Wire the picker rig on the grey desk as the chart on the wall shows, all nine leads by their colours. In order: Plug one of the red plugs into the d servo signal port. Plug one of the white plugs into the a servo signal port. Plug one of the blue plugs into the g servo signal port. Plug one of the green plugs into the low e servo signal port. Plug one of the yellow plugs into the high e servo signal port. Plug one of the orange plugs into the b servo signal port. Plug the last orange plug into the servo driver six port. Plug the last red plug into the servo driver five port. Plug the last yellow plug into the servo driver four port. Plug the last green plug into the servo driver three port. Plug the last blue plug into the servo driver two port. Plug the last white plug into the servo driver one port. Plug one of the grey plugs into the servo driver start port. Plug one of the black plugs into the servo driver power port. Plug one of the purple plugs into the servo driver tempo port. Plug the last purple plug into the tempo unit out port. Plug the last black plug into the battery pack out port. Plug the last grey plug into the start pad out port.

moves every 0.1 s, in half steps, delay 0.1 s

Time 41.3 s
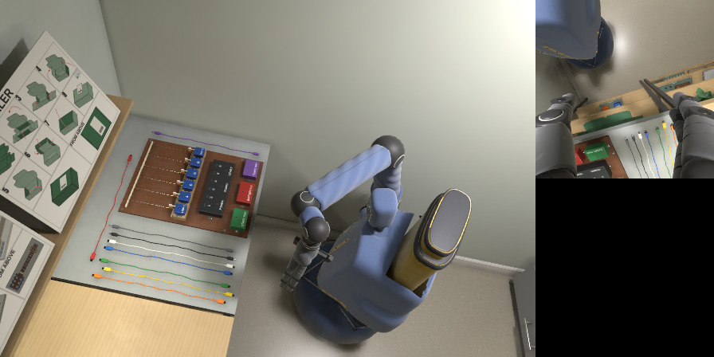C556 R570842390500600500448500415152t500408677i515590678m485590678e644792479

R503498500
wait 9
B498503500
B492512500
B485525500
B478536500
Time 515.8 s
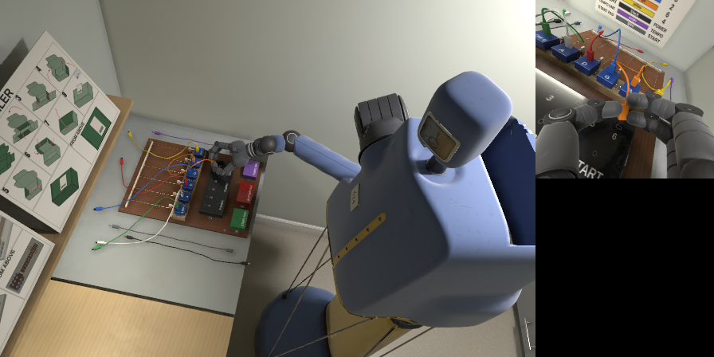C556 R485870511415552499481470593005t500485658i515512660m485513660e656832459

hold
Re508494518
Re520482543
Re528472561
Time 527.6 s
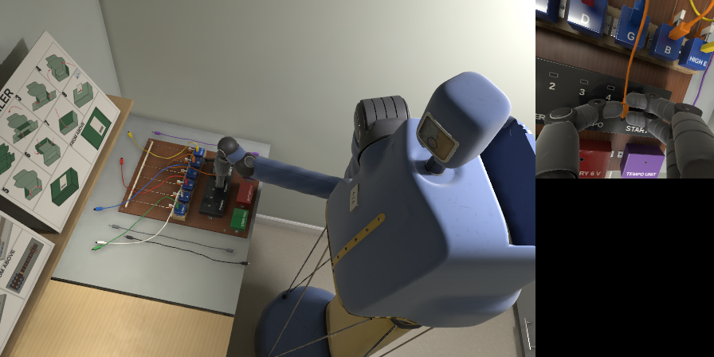C556 R493877499488598517497482598003t500486658i515511659m485513661e624841463

Rt500496500i500504500m500504500
Rt500495500i500505500m500505500
Rt500495500i500507500m500506499
Rt500496500
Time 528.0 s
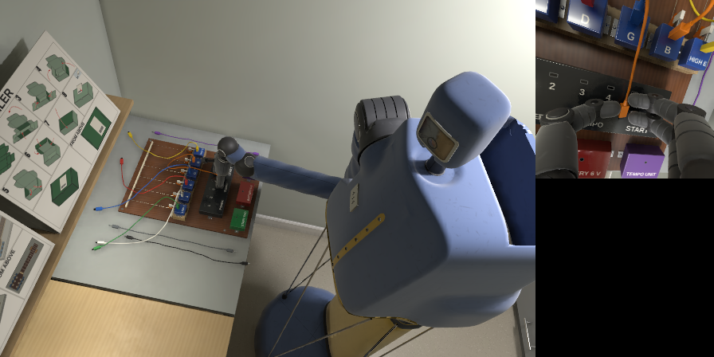C556 R493877499488598517497482598014t500481658i515516659m485518661e624841463

Ri500504501m500502500
hold
hold
R503496497t500500501
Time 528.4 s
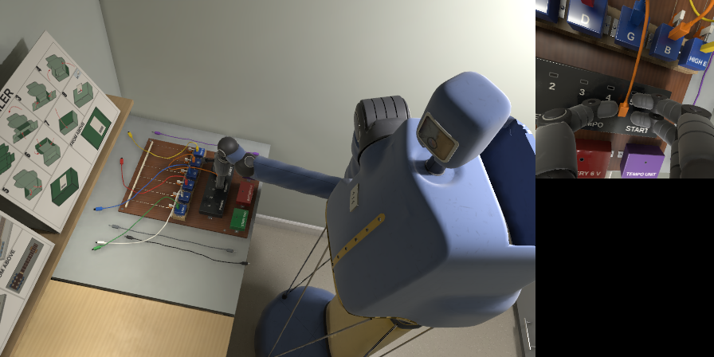C556 R493877499488598517497482598019t500479658i515519660m485520660e624841463

hold
hold
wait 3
R504496498
hold
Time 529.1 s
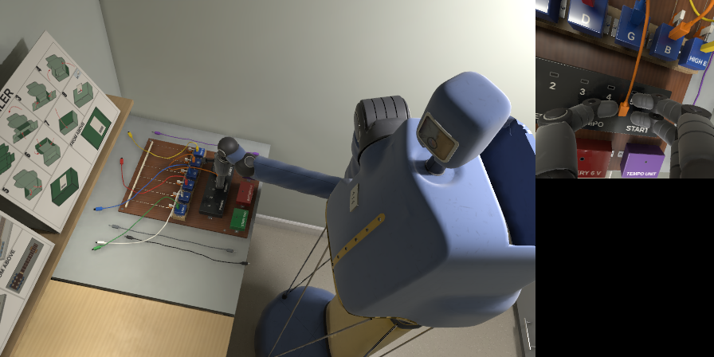C556 R494877499488598517497482598019t500479659i515519660m485520660e624841463

hold
hold
hold
Re494496524
Re493490543
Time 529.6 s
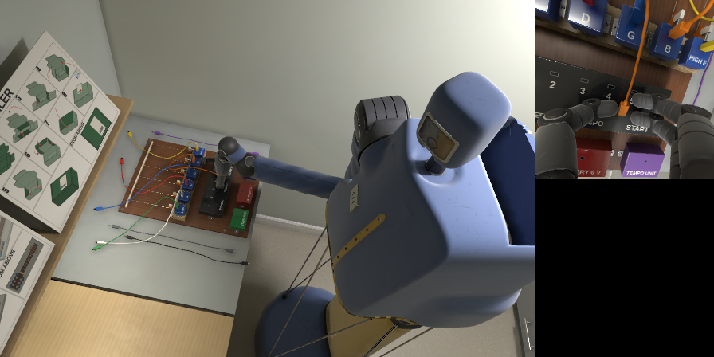C556 R494877499488598517497482598019t500479659i515519660m485520660e624840465

Re492488547
Re490488543
Re488488546
R501496499e486488547
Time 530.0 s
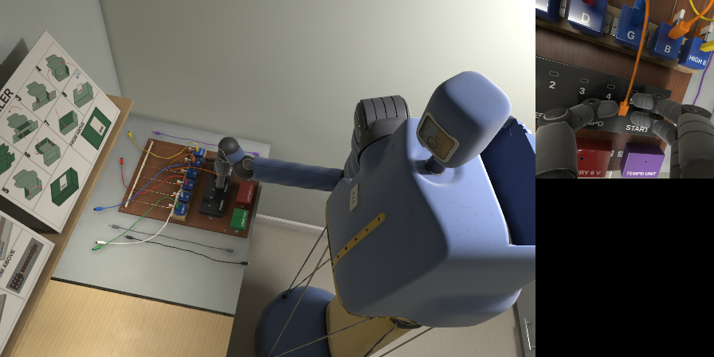C556 R494877499488598517497482598019t500479659i515519660m485520660e623837476

Re485488546
Re483486547
Re481482547
Re479482549
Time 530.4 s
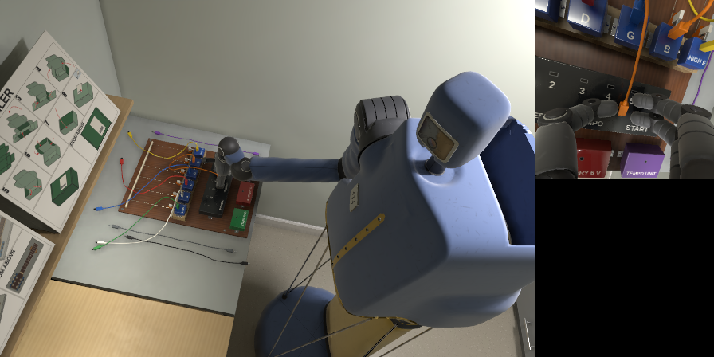C556 R494877499488598517497482598019t500479659i515520660m485520660e620834487

Re478480550
R500496497499500501500
R500494497496498507500
R501496496493496513500
